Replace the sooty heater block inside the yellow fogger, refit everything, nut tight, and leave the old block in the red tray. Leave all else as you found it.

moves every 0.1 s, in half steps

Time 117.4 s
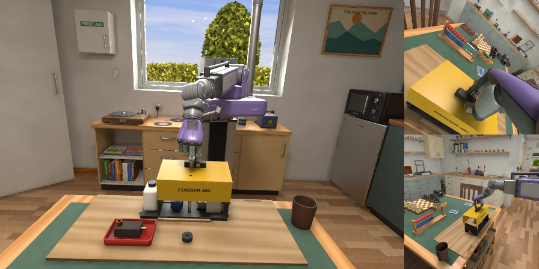C516 R496568408500600505500505400011t515535622i524561623m506561623r492528565l483531557e500513457

R499502513
R501502512
hold
hold
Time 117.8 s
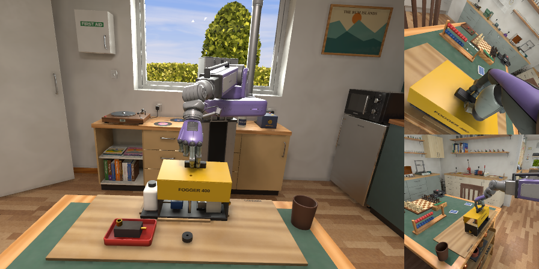C516 R496569410500600504500504400011t515535622i524561623m506561623r492528565l483531557e501514459

hold
R499506504498500501500
R500518506494500500500
R498526509489500499500t503518493i497489497
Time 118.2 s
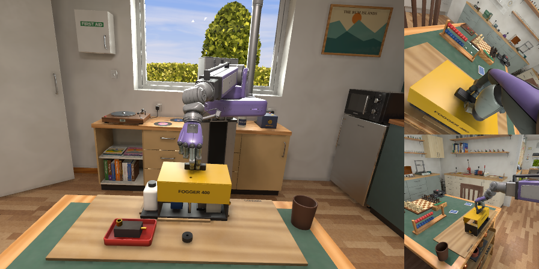C516 R496572410500600502500502400011t515535622i524561623m506561623r492528565l483531557e501516460

R498530509487500499500
R500534508487500499500
R500538508487500499500
R500536506492500500500
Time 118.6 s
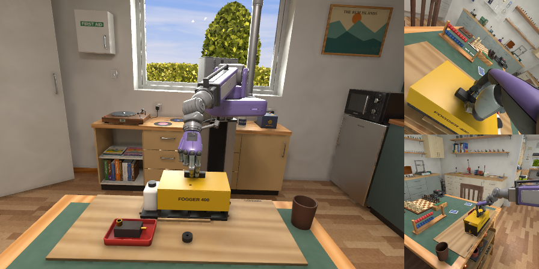C516 R496580412500600493501493400011t515535622i523561623m506561623r492528565l483531557e501524465

R499530504
R501522502
R500516500
R500512500
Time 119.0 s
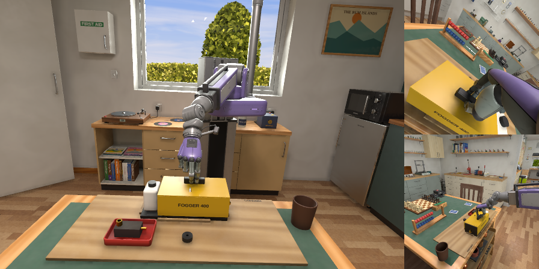C516 R496585412500600493501493400011t515535622i523561623m506561623r492528565l483531557e501529465

R501508502
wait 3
R500500500t502513495i499492498m500491496
Rt501504499i500497500m500497499r500500499
Rt500499500i500501500m500501500r500500499
Rr499500500
Ri500501500m500501500r499500500
Rt500499500i500501500m500501500r500500499
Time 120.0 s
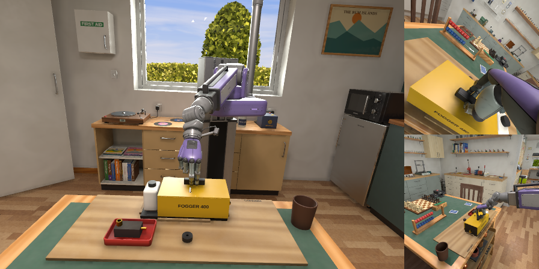C516 R496585412500600493501493400015t514533622i523563623m506563623r492528565l483531557e501530465

Rt500497500i500503500m500503500r500500499
Rt500493500i500506500m500506500r500500503l500500503
Rm500505500r500501506l500500505
Rt501495500i501503500l500501510
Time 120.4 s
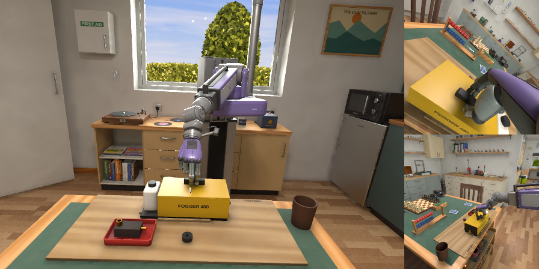C516 R496585412500600493501493400026t514528622i523568623m506568623r492529569l483531560e501530465

Rt501497500r499503507l500501506
Rr499502505
R500498500r499502504l500500502
R500486500t500500501r500501503l500500502
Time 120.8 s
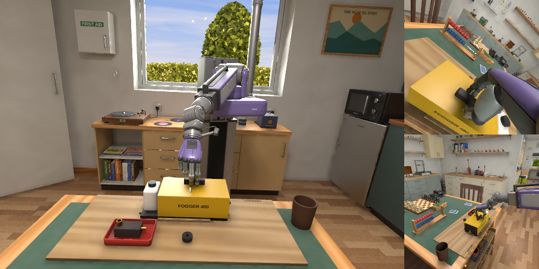C516 R496585412500600493501493400028t515526622i524568623m506569623r491531575l482531566e501530465

R500474500t500499500i500502500m500502500l500501502
R500462492500494500500t500496500i500505500m500505500r500500502l500501505
R498456480500488500500i500505500
R497466459502476501500l500500502
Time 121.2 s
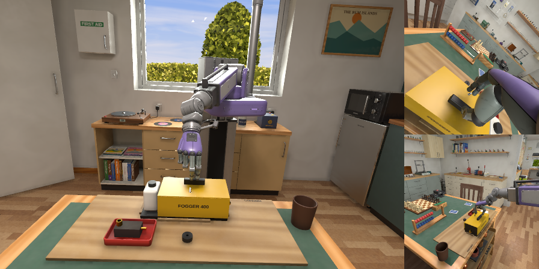C516 R495577409500600493506493400036t515522622i524573623m506573623r491532578l482532570e500525463

R495484445502468501500l500500501
R495500437502464501500
R497506438502464499500
R497512438502462501500
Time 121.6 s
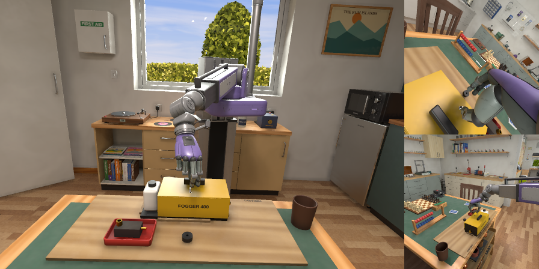C516 R495578396501600495532495405037t515522622i524573623m506574623r491532578l482532570e492524448

R496518437502462501500
R496526437502462501500
R497532438502464499500
R495542439502464501500
